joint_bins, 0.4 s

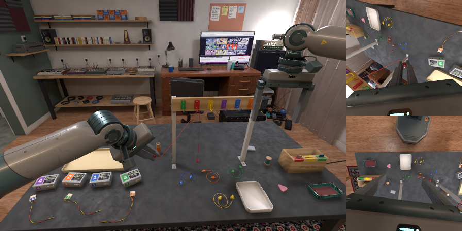R joints 128 14 -104 72 -54 98 -124, 618 -49 383, 0 0 -100, 0 100 0, 128. L joints -16 101 32 128 97 -58 78, 533 374 248, 54 -31 -78, -37 75 -55, 13. Torso joints 610. Camera 60 250 670, 88 10 -47, 11 -99 0

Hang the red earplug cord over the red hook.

128 128 128 128 128 128 128 255 67 178 128 118 84 178 185 0 128
